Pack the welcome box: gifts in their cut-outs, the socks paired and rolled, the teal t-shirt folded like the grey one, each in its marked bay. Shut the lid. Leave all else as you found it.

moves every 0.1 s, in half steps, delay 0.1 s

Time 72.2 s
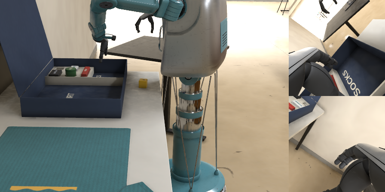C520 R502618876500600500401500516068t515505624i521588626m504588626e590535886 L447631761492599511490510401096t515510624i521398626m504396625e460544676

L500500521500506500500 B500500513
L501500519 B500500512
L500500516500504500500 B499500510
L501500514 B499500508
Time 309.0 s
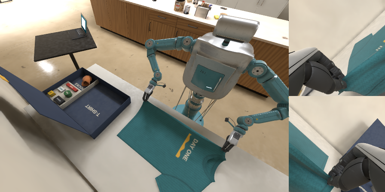C551 R501718411473590465445456429000t515535625i521548625m506550625e512654510 L626718314473590465555544571000t516464625i521449626m506450627e722666361

R522530527 L522532527498500502500
R522530527498500502500 L522532527496500503500
R520530527496500503500 L522532527
R520532527496500503500 L520530527496500503500
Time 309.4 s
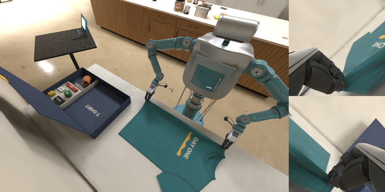C551 R505724417472589463446454430000t515535625i521548625m506550625e514656513 L630724319471589464555546570000t516464625i521449626m506450627e726667365

R520532527e504510501 L520530527
R520532527498500502500e504510499 L522532527498500502500
R520532525 L522532525e506506515
R518532524498500502500 L518532524498500500500e504506512
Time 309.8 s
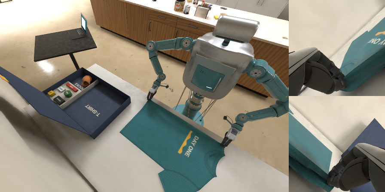C551 R510731423470587461447451431000t515535625i521548625m506550625e515659514 L635731325470587461554549569000t516464625i521449626m506450627e728669369

R513528520 L515528518
R510522515 L510520513
R507514509 L507516509
hold
